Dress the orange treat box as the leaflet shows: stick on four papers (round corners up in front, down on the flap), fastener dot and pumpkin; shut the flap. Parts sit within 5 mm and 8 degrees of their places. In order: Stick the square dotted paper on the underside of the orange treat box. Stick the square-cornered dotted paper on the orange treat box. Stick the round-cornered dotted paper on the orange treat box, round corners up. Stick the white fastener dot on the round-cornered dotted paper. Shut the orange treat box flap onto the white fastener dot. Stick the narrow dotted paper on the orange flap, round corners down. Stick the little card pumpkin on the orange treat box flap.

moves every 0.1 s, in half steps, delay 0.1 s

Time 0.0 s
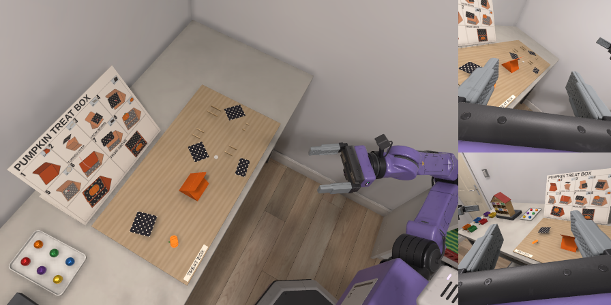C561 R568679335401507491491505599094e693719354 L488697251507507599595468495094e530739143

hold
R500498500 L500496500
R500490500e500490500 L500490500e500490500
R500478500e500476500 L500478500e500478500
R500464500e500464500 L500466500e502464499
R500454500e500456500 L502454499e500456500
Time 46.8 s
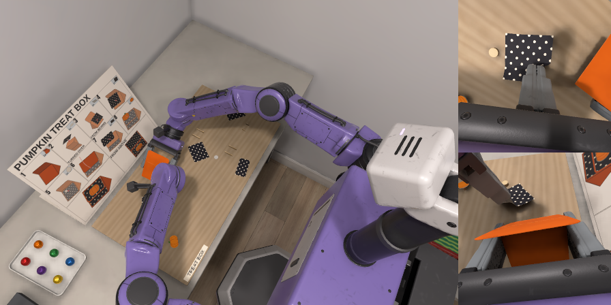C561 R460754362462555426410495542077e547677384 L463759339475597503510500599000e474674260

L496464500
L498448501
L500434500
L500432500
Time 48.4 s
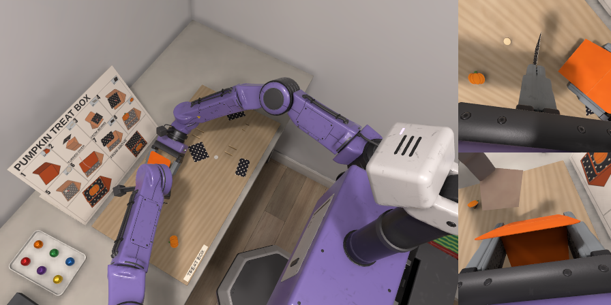C561 R462751358456545422415507552077e550675387 L464742334488598513501487599000e471667247

R514482473466520490500 L511504463526484472500
R515484475466522490500 L511506463524486473500
R515482475466522490500 L511504463524486473500
R515482475466520490500 L511504463524486473500
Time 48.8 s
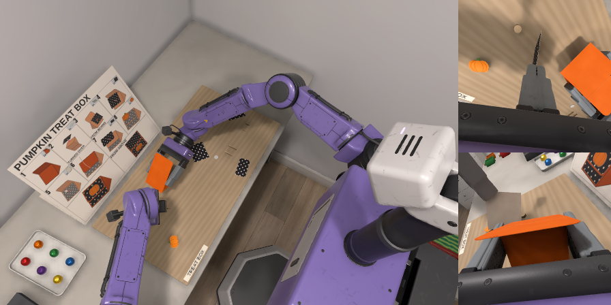C561 R464748354448531421424525560077e554674391 L466743327504596529488471595000e469674230

R515482477467520492500 L511502463526484472500
R514482478467520492500 L511502463526484472500
R514482478467520492500 L509502464526484472500
R514482478466520490500 L509502464524484473500
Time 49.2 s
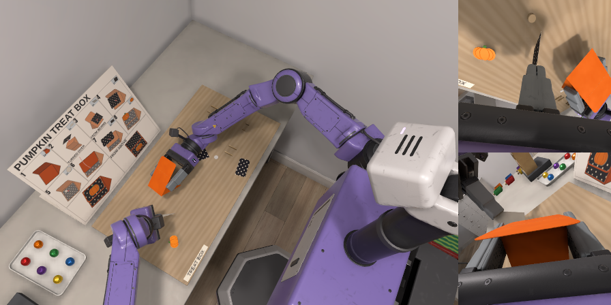C561 R467745349439517423435543562077e559675396 L468743320516587546472460587000e472680215

R515482477466522490500 L509502464524484473500
R514482478466522490500 L509500464525486474500
R515484480468520489500 L508500463525486474500
R515484480469520491500 L508500463526486472500
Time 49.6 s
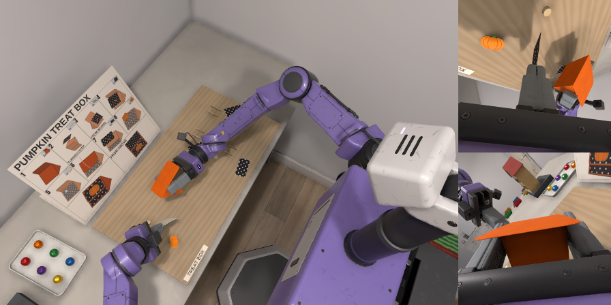C561 R470741345429506430447561559077e565678400 L470743313525575561456452576000e477684202

R514484478467520492500 L507500463526484472500
R515484480467522492500 L507498468524484473500
R515484480466522490500 L507492488521488479500
R515484481466520490500 L509486514514492484500
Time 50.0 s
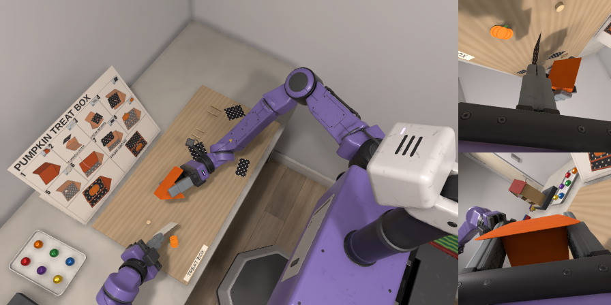C561 R472738341420497440459576551077e571683403 L471743307530559575440450563000e484686192

R512488483471518492500 L509482536
R510490488477514493500 L508480547503498496500
L507480550502498499500
R503498496493504499500 L507482546502496499500
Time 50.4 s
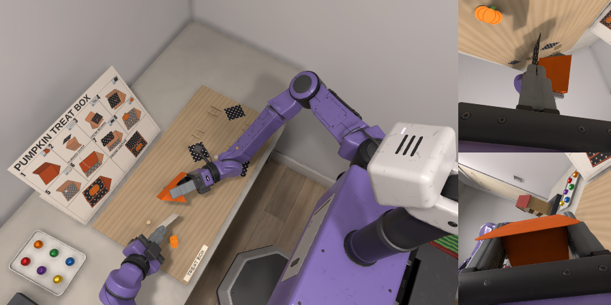C561 R474736338414492450469586540077e575688404 L472740313531553579436450559000e483688193

L504482540503492496500
L501484533505490496500
L497486526505488496500
L495488522505488496500
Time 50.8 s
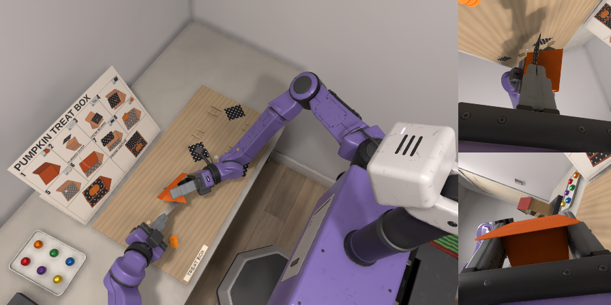C561 R474736338413491451469587539077e576689404 L473737321528551581432451554000e480688197

L495490518504488494500
L496490515505486493500
hold
hold
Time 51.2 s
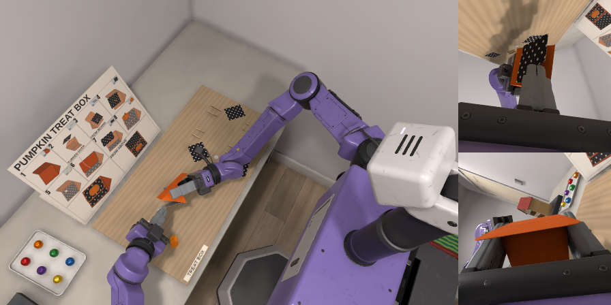C561 R474736338413491451469587539077e576689404 L472735324523548585426452547000e480689198

hold
L508500498504500498500
L516500497505500497500
L518498500507498496500
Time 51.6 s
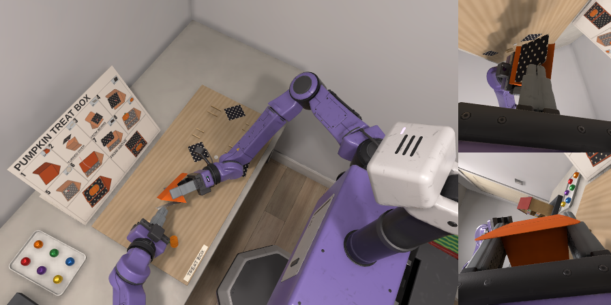C561 R474736338413491451469587539077e576689404 L473734324523546586425452546000e480689198

L512496507505494497500
L506494513
L503496514
L500496513
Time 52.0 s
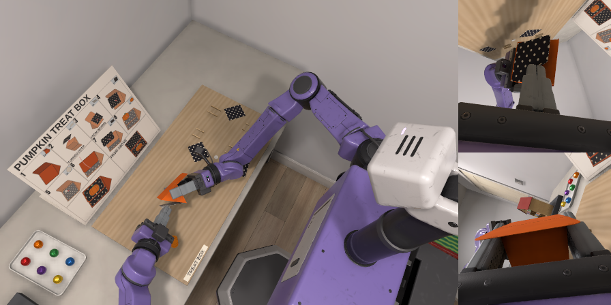C561 R474736338413491451469587539077e576689404 L475734325521543588423452542000e480689197

L499496512
L501494511
L502494513
L503494510
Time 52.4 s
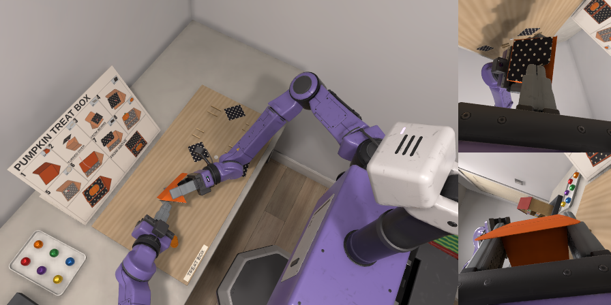C561 R474736338413491451469587539077e576689404 L475733328521543588423452542000e479689199

R500500500
hold
hold
hold
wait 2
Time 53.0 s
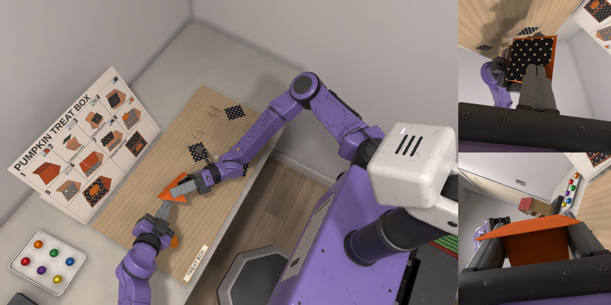C561 R474736338413490452469587538077e576689404 L475732328521543588423452542000e479689200

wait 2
L500500500502498499513
L501500497
L499500498
L500498496500500500500
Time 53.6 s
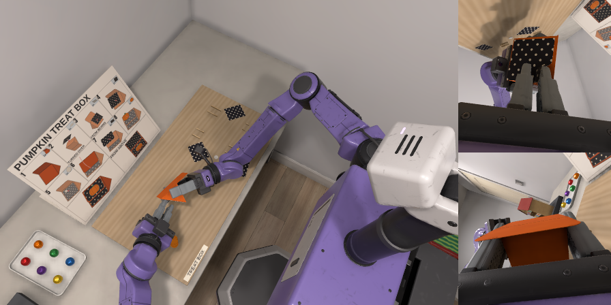C561 R474736338413491452469587539077e576689404 L475733328521543588423452541013e479690200

L502492490
L506484481
L511472468
L515466453
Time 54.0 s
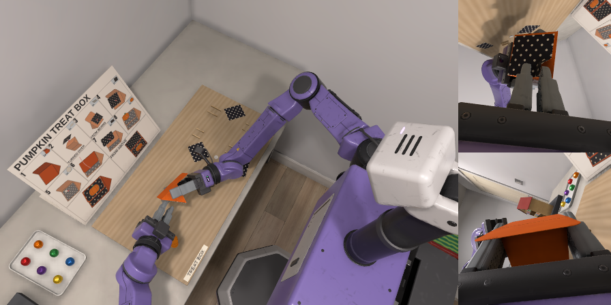C561 R474736338413491451469587539077e576689404 L476731326521543588423452541013e480689198

L512468434
L512476423
L506488444
L503496474
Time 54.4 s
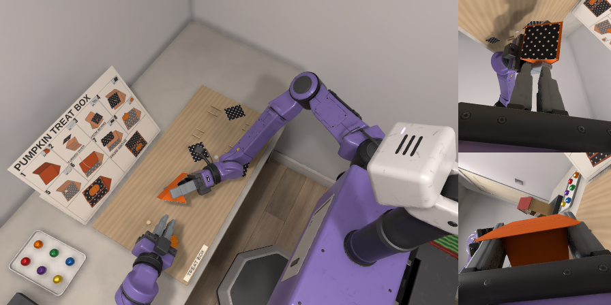C561 R474736338413491451469587539077e576689404 L478725313520543588423452541013e486684187

L501500497
hold
hold
hold
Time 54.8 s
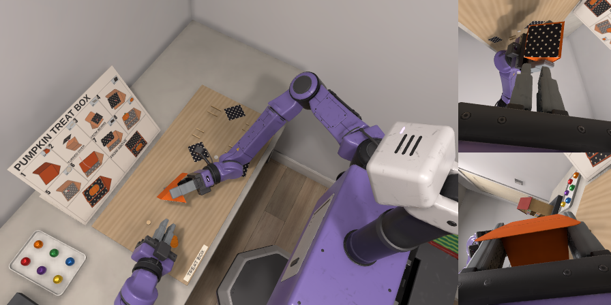C561 R474736338413491451469587539077e576689404 L478725312521543588423452541013e489683185

B501500494
B504500482
B507500468
R501502506500500500500 B510500456
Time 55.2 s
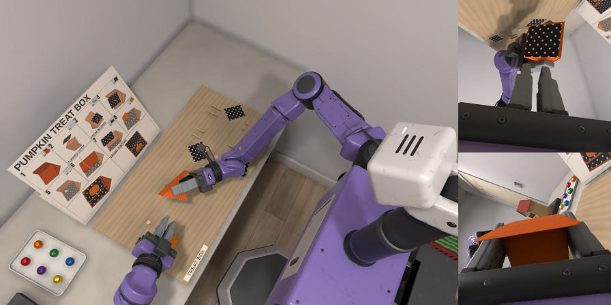C561 R476736342411491454471587541077e578689405 L479725316524542587424452544013e486683187

L501502506 B512499445
L502500504 B513499436
B515499431
B516499427
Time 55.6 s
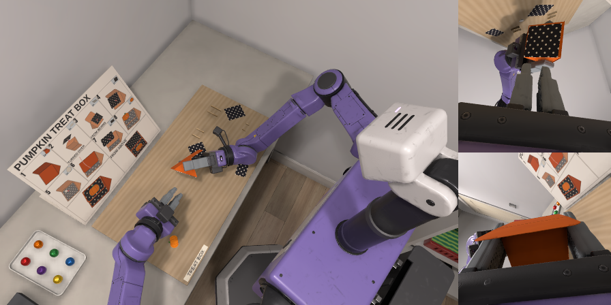C561 R484736364405491470478587545077e595689408 L483725338539543582433452557013e469683208

R501500502 L501500502 B516499424
B516499424
B516499427
B515499433
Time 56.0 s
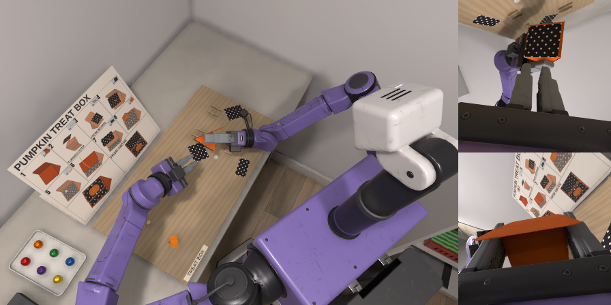C561 R501736390401491493489587549077e618689407 L493725365556543571447452570013e451683241

B513499440
B511499449
R498498496 B509499460
L498498496 B506500472
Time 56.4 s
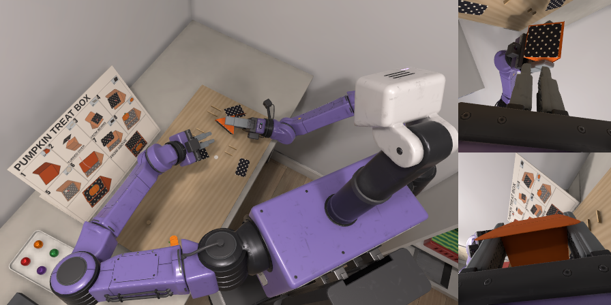C561 R518736407401491510497587550077e637689403 L506725383567543560460452578013e441683270

B503500485
R496500497 L497498495
hold
L499500498
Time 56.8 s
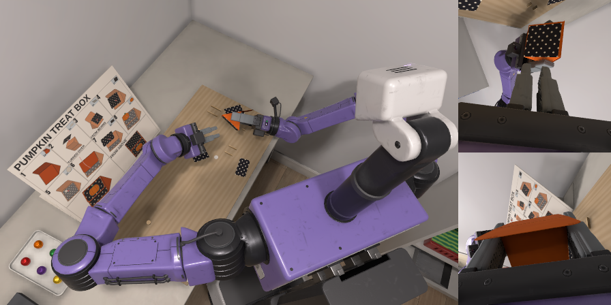C561 R521736410401491514499587550077e642689401 L509725387570543558464452580013e440683279

hold
R503500501
hold
hold
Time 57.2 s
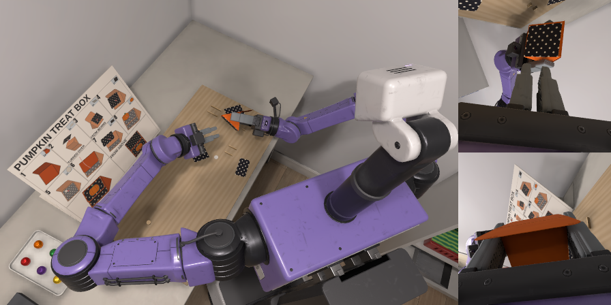C561 R521736410401491514499587550077e642689401 L509725387570543558463452580013e440683279

L499500498
hold
hold
hold
L500472500
